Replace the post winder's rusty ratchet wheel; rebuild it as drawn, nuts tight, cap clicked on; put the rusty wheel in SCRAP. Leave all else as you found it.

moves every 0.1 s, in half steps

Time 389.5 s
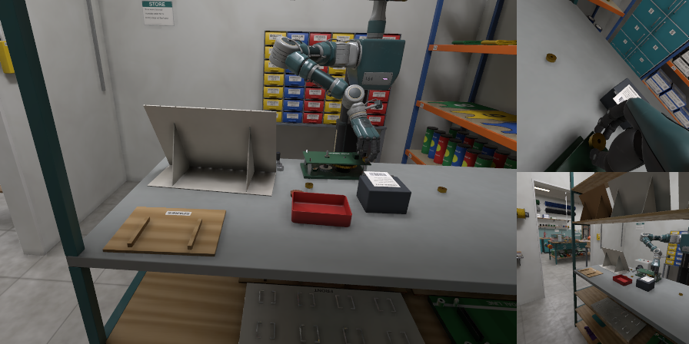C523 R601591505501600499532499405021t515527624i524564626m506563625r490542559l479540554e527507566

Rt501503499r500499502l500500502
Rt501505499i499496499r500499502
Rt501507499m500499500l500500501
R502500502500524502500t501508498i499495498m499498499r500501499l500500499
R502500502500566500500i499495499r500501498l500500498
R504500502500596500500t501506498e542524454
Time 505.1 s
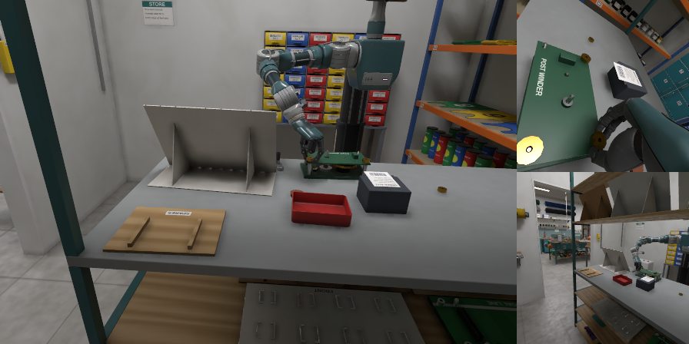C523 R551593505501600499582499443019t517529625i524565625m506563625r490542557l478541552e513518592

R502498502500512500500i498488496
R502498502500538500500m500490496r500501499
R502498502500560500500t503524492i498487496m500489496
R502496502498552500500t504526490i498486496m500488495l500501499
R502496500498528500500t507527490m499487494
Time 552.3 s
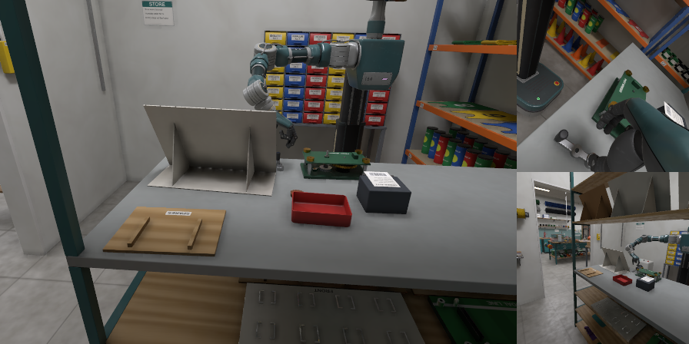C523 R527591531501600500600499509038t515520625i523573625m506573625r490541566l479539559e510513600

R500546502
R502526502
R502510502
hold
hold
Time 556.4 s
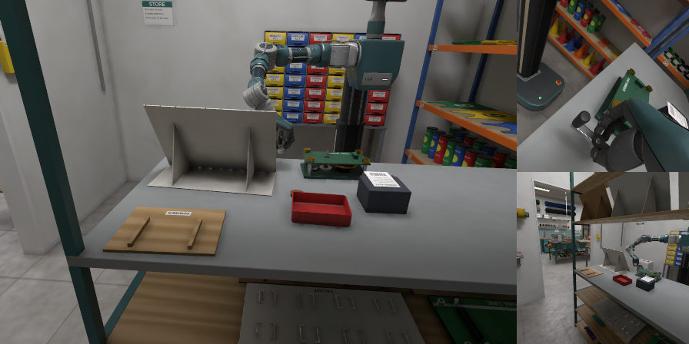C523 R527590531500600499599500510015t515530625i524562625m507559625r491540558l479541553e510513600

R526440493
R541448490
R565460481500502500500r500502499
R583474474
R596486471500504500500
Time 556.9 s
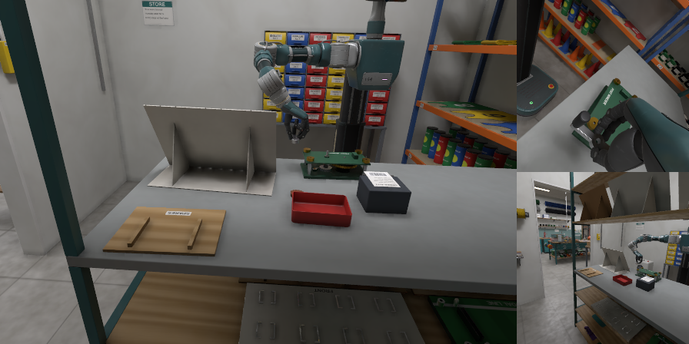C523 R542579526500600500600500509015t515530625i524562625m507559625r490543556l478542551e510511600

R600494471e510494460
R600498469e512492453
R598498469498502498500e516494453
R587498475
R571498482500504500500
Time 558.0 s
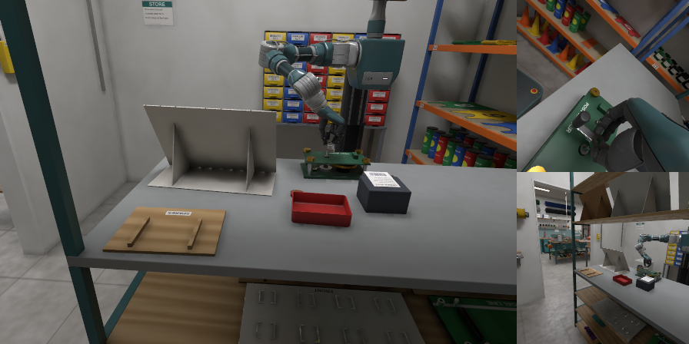C523 R570581517500600500600500506015t515530625i524562625m507559625r490543556l478542551e516510584

R502508502498498498500
R500520500498496498500
R498526500498494498500
R500524500498494500500
R502520500
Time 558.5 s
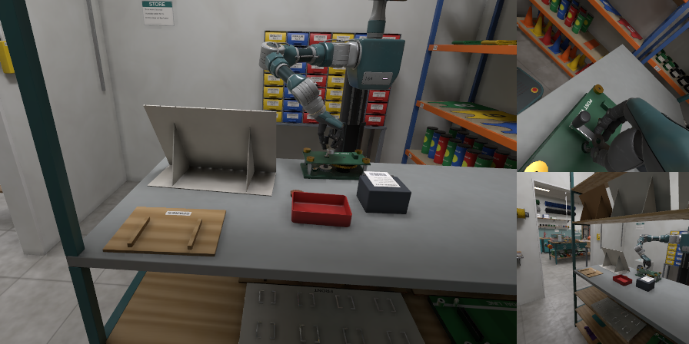C523 R570586517502600499600498510015t515530625i524562625m507559625r490543556l478542551e516512583

R502514502e502500494
Re502498494
hold
hold
hold
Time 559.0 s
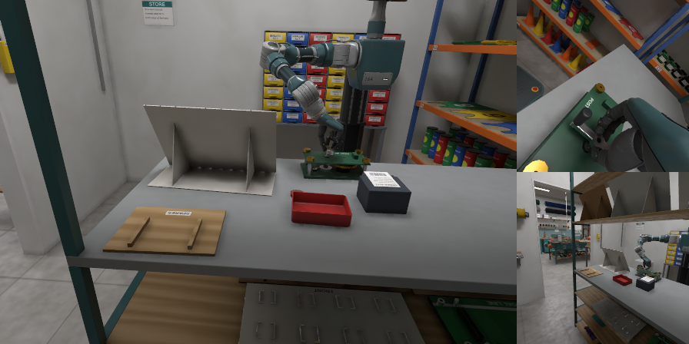C523 R570587517502600498599498510014t514531625i524562625m507559625r490543556l478542551e517511582

R500500502i499492497m499494498
R500490504
R500480504
R502470502
R504470502
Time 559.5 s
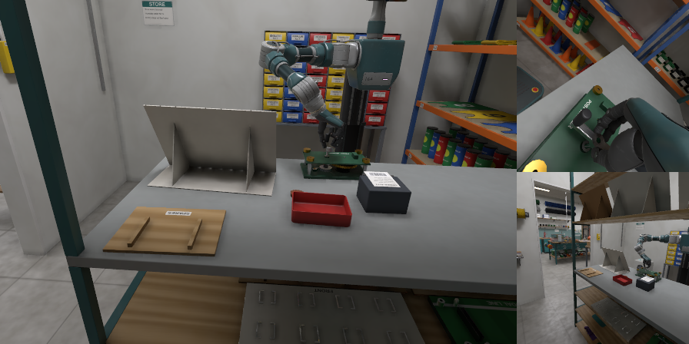C523 R570583517502600498599499510014t514531625i524562625m506558625r490543556l478542551e516510583

R504478502
R502488502
hold
hold
hold
R502508504500498498500
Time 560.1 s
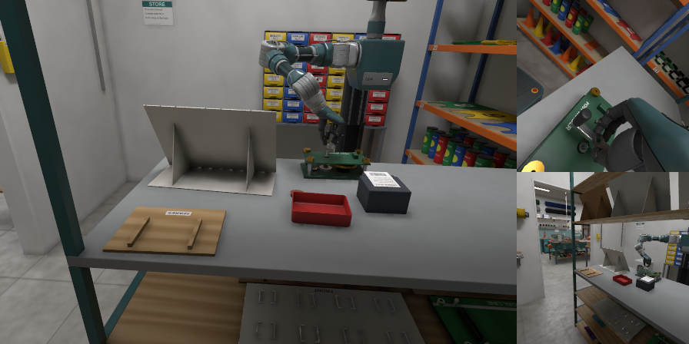C523 R570581516502600498599499510014t514531625i524562625m506558625r490543556l478542551e516510584

R500516504
R498522502500498498500
R498522502
R500518502500500498500
R500512502
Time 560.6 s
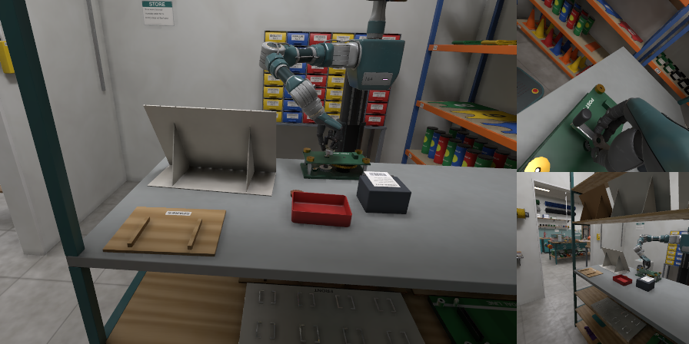C523 R569587517504600499599496511014t514531625i524562625m506558625r490543556l478542551e517512583

R502506502
hold
hold
hold
R500508504
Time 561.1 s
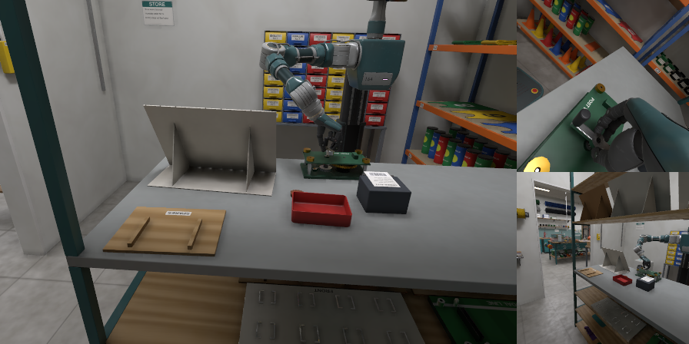C523 R569587516504600499599496511014t514531625i524562625m506559625r490543556l478542551e517512583

R500514504t503515496i498491497
R502518502
R502516504t503511497i498493498m500496498
R502510504t501504499i500498499m500499499
Rt499500500i501500500m500501500
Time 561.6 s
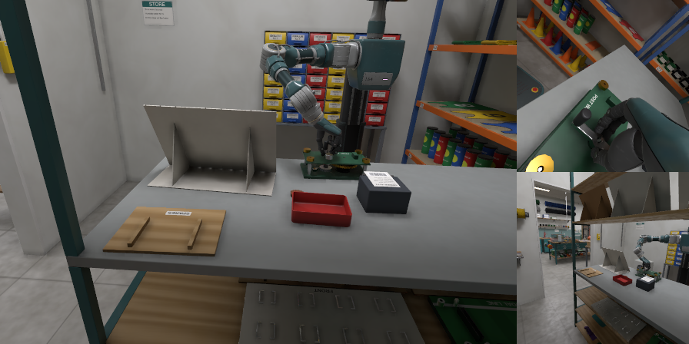C523 R569591516504600499599496511016t514530625i524562625m506559625r490543556l478542551e517513582

Rt499499500i501501500m500501500
Rt500498500i500502500m500502500
Rt501498500i500503500m500502500
R502498502t501495500i500506500m500507500r500499501l500499501
Rt501491499i500510500m500513499r500499502
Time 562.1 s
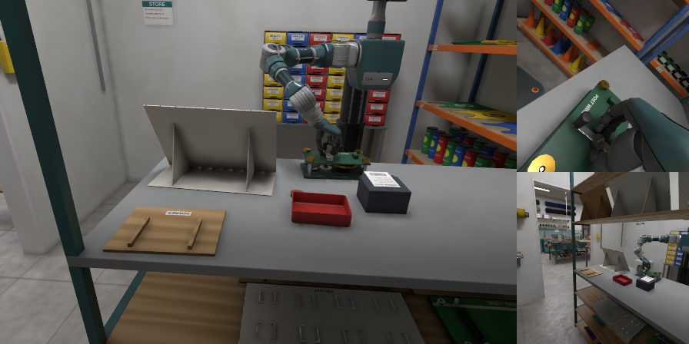C523 R569591517504600499599496511025t514526625i525567625m506565625r490542556l478541551e517513582

Rt501493500i499507500m500511500r500498506l500498505
Rm500506500r500499504l501499504
Rt500499500r500498504l501498504
Rr500498503l501499503
Rr500499503
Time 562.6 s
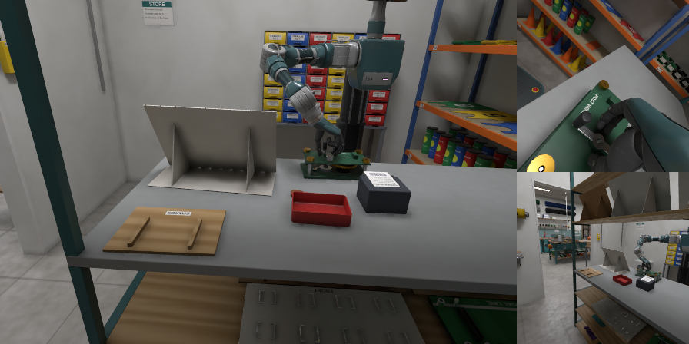C523 R569591517504600499599496511038t515520624i524573625m506574625r490539563l479538557e517513582

Rl500500502
Rr500500502
Rr500500502l500500501
Rr500501501l500501501
R502498502r500501501
R502492502
R502482502
R502464502
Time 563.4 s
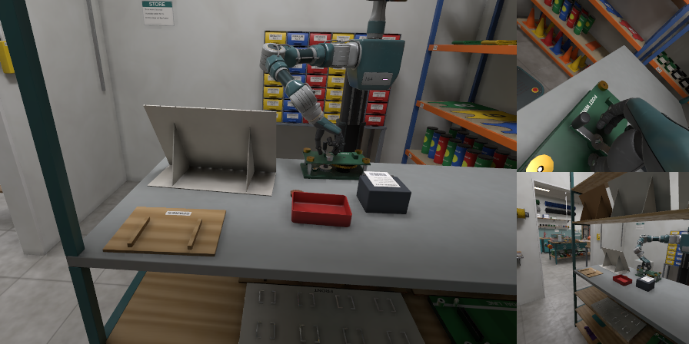C523 R569590517504600499599496511038t515521624i524573625m506574625r490540566l478539559e517513582

R502452504
R502444502
R502446502
R504458502
R500474502t500502500i500498500m500498500
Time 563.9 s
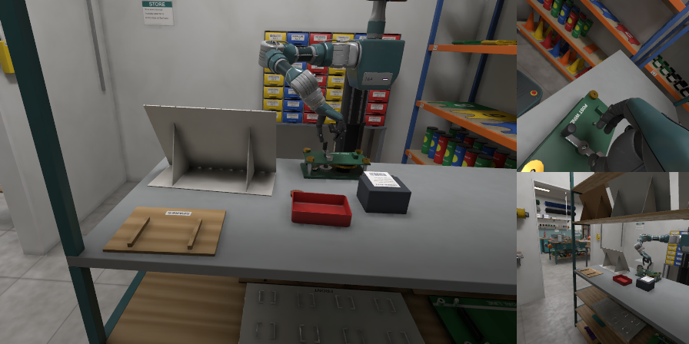C523 R569577517504600499599496511038t515521624i524573625m506574625r490540566l478539559e516510585

R492488506t500504500i500499500
R478496509t500502500i500499500
R455500514500502500500t500504500i500498500m500498500
R435500519500504502500t500499500i500499500m500499500
R415500524
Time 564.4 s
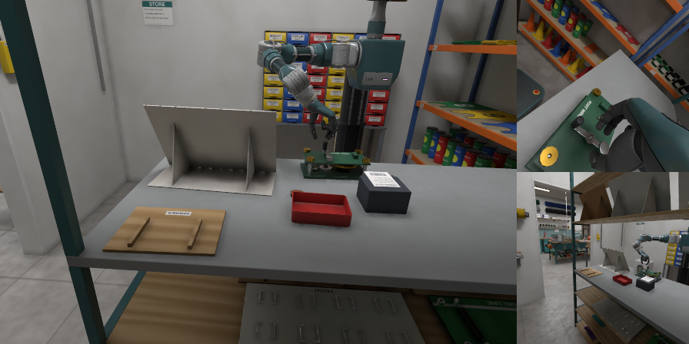C523 R560576519503600498599497510031t515524624i524571625m506571625r490540566l478539559e513510590

R402498529502504502500
R396500529502504502500
R396500529500504502500
R396498529500504502500
R396498529502506504500
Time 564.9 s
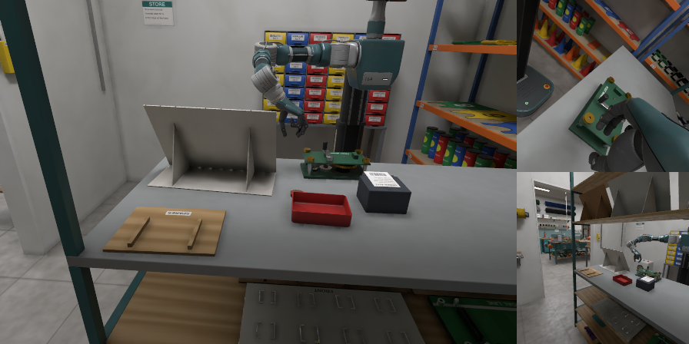C523 R533576525503600498600497506033t515522624i524571625m506571625r490540566l478539559e510511600

R396500529
R398504529502504502500
R407518525500504502500e500498492
R421538522500504504500e503502480
R449562515e507510472
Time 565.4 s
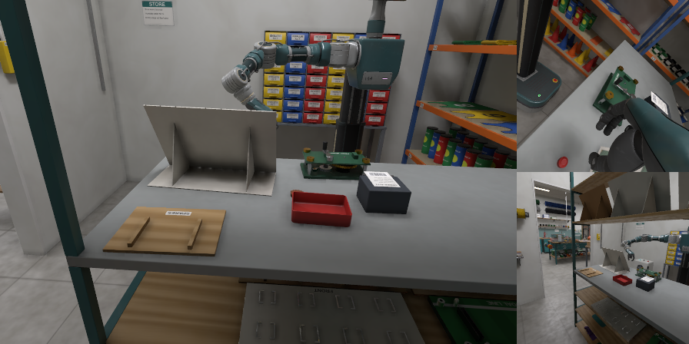C523 R507580531501600499600499502033t515522624i524571625m506571625r490540566l478539559e510511601

R476578509e510518462
R492582506
R500574504
R502554502
R502532502
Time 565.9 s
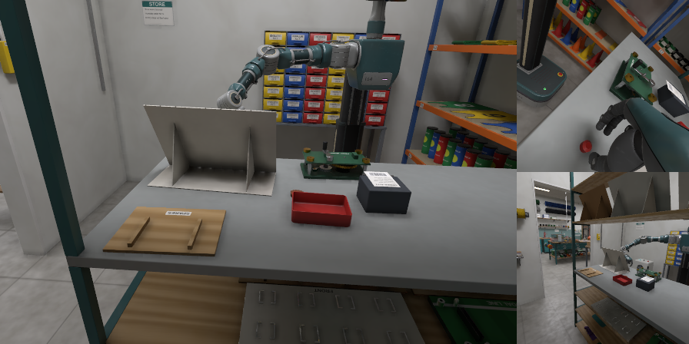C523 R503600532501600500600499502033t515522624i524571625m506571625r490540566l478539559e512516593

R504514502
hold
hold
hold
R502504504
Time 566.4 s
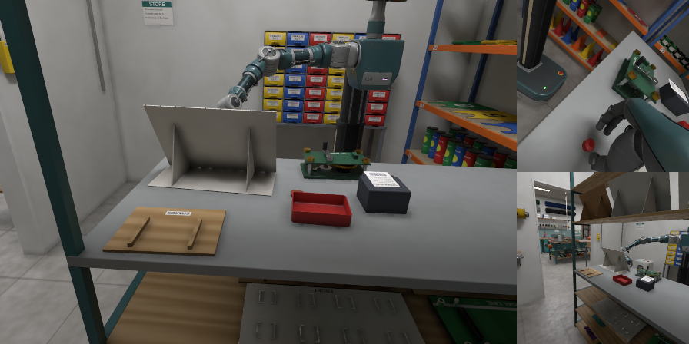C523 R503602532500600499600500502033t515522624i524571625m506571625r490540566l478539559e513517592

R504512504
R504522504
R504526502t500503500i500498500m500498500
R504524504t500505500i500496500m500495500
R504516504i500496500
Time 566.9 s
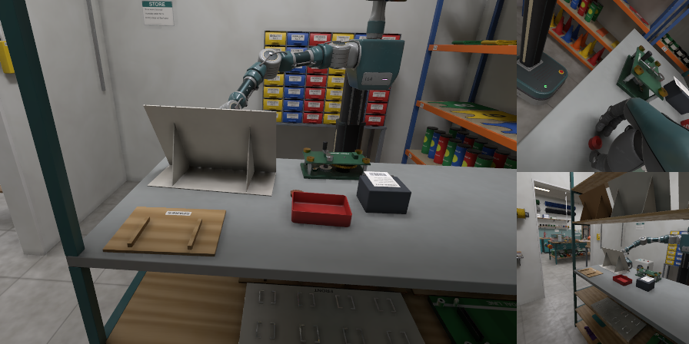C523 R504608532501600499600499502027t515526624i524568625m506568625r490540566l478539559e514519590

R504508504t500505500i500496500m500495500
R502500502t500504500i500496500m500495500
Rt500504500i500496500m501495500
Rt500504500i500496500m501495500
Rt500504500i500496500m500495500
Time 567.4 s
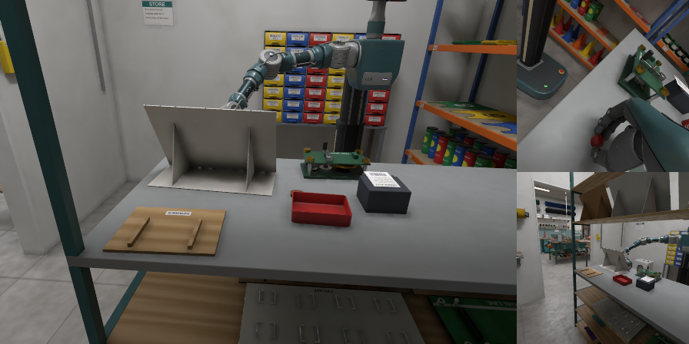C523 R504609532501600499600499502016t515531625i524563625m507561625r490540566l478539559e514520589

Rt500499500i500495500m500495500
Rt500503499i500499499m500499499
Rt501509497i499498499m500498498r500500498l501500499
Rt501516495i499497498m499496497r500500497l501500497
Rt501515495i499494498m499494497
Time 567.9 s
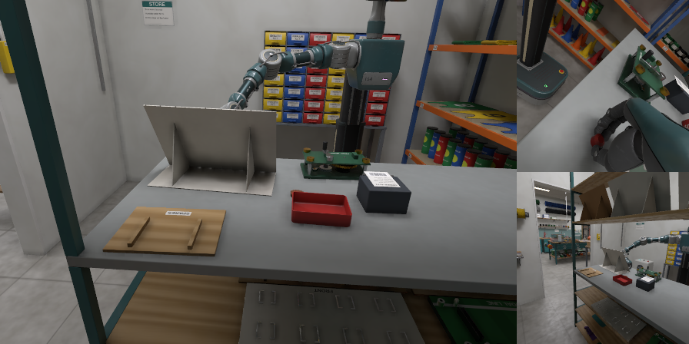C523 R503609532501600499600500502012t515533624i524562625m506560625r490540564l479539558e514520589

Rt501513496r500500497
Ri499493498r500500497l500500498
Rl500500498
Rr500500497l500501498
hold
Rr500501497l500501498
hold
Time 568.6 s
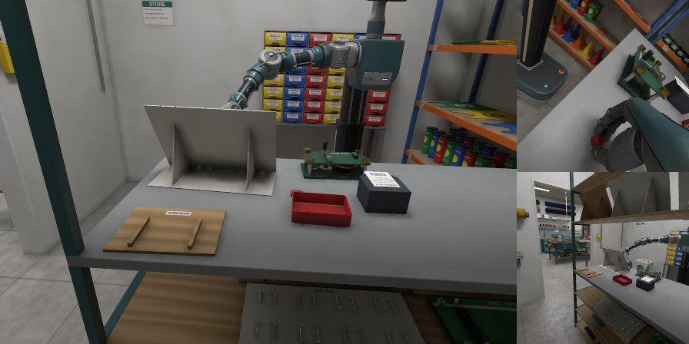C523 R503609532501600499600500502012t515534624i524562625m506559625r490541558l479541553e514520589

hold
R504488502r499501498l500501498
R504474502
R504456504
R504442504t500512497i498492498r500502499
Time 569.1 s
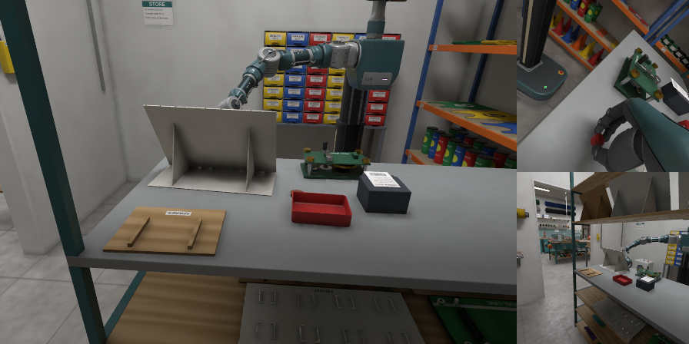C523 R504603532500600499600500502012t515534624i524562625m506559625r490542556l478542551e513518592

R504432504
R504430502
R506430502
R510432501
R522436497
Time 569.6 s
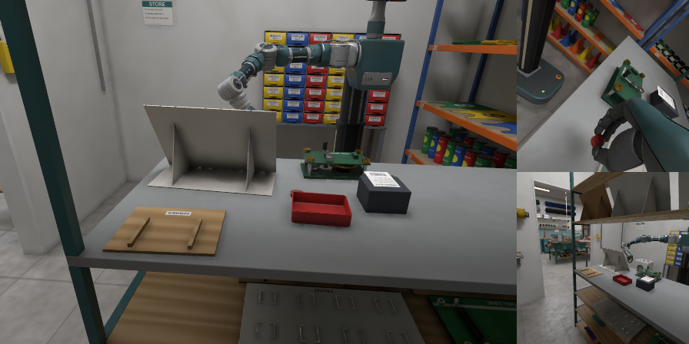C523 R504585532500600499600500502012t514533624i523561625m506559625r490543556l478542551e510513599

R536442494
R561452489
R581466484
R597482479
R605492475500498498500
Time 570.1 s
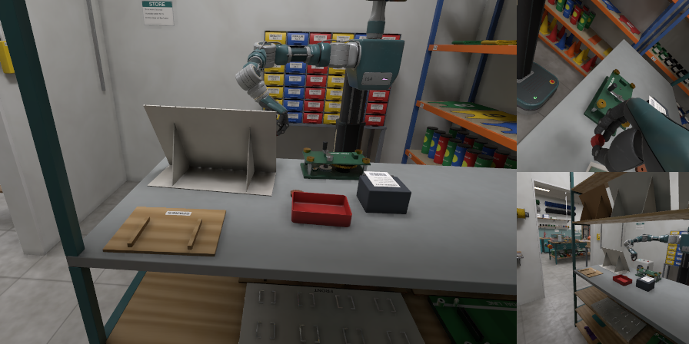C523 R523576528500600499600500502012t514533624i523561625m506559625r490543556l478542551e509511603

R609496476e503494480
R607498478
R607498478
R607500478498498500500
R609498476
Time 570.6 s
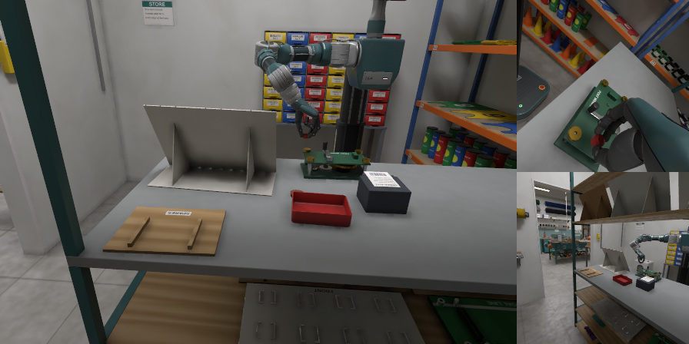C523 R551576521500600499600500504012t514533624i523561625m506559625r490543556l478542551e511510596

R605498477
R591506481500498498500t502512496m500495498
R571514486
R540520494
R514520501
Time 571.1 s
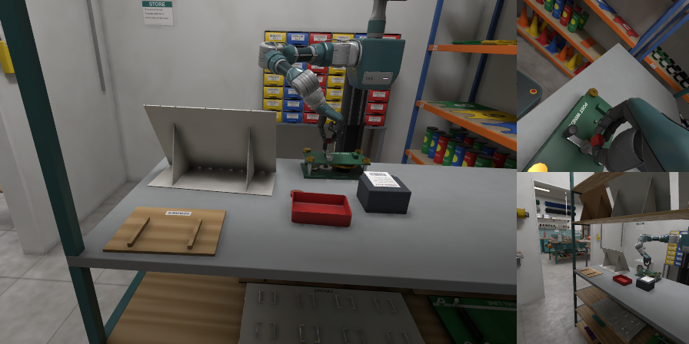C523 R569579517500600500600500505012t515533624i523561625m506559625r490543556l478542551e515511586

R502514504
hold
hold
hold
R502508500
R502520500500500498500
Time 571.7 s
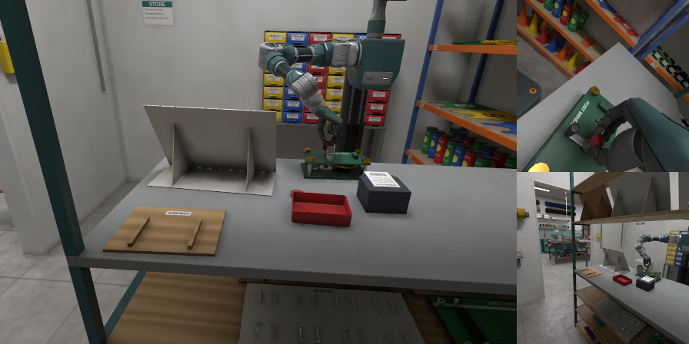C523 R569582517501600500600499505012t515533624i523561625m506559625r490543556l478542551e515512586

R502524500502500496500
R500522500
R502518500
R502516502
hold
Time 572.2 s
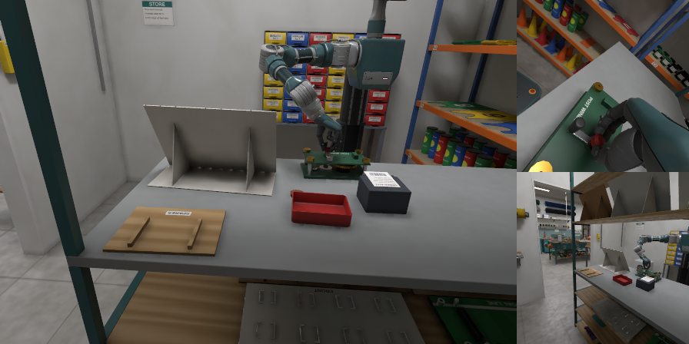C523 R569587517503600501600497505012t515533624i523561625m506559625r490543556l478542551e516514584

hold
hold
R502504502t502520493i498488495m500492497r500500501
R502508502t503527488i498484493m500488495
R502512504t503528488
R502512504i498484494r500500499
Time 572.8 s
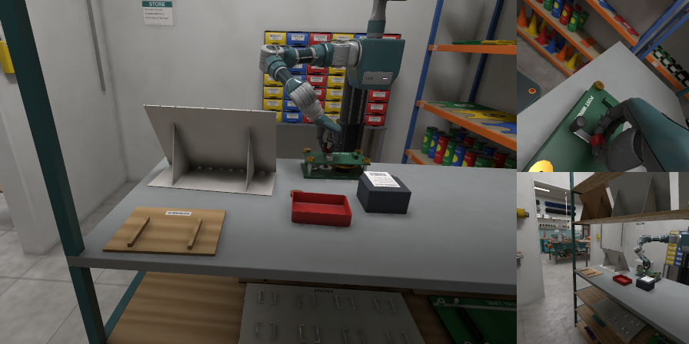C523 R569588517503600500600497505010t514534624i524560625m506559625r490543557l478542551e516514584

Rm499488495
R502510504500498500500
hold
hold
R502504504t505526489i496486494
R502500504t504522492i497488496m500490496
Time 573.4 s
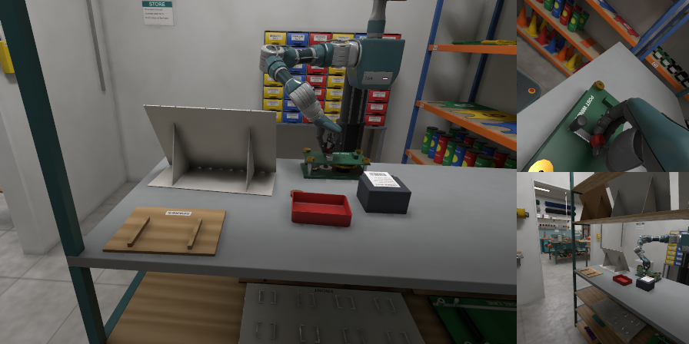C523 R569589517503600500600497505010t514534624i524560625m506559625r490543556l478542551e516514584

R502496504t504519493i497489496m500492497
R502494504t504517494i498490496m500493497
R502494504t503516495
Rt503515495i498490496m500494497
Rt503515495i498490497
Rt504514496m500494498
Ri498491497m499494498
R502496504
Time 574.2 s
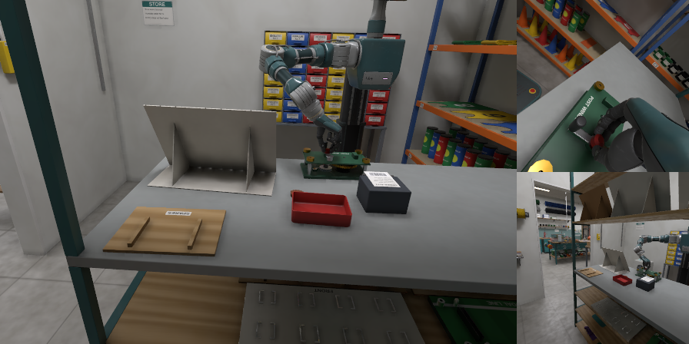C523 R569588517503600500600497505012t514533624i523561625m507559625r490543556l478542551e516514584

R502498504t503510497i499493498m500496498
Rt501503499i500498499m501499499
Rt500499500i500501500m501501500
Rt500499500i500501500m500501500
Rt500498500i500502500m500502500
Rt500498500i500502500m500502500
Rt501495500i500506500m500507500r500499501l500499501
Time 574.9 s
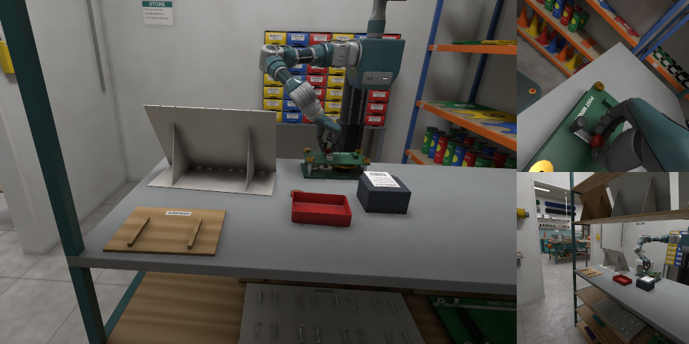C523 R569588517503600500600497505018t514530624i524564625m507562626r490543556l478542551e516514584

Rt501492500i500508500m500512499r500499502
Ri500506500m500509499r500498506l501498505
Rm500504500r500499504l501499504
Rr500498504l501498504
Rr500498503l500499504
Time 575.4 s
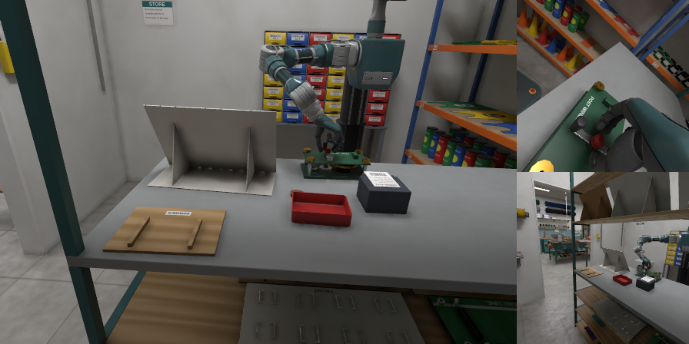C523 R569588517503600500600497505034t515523624i524571625m507572625r490541561l479539556e516514584

Rr500499503l500500504
hold
Rr500500502
Rr500500502
hold
R502496502r500501501
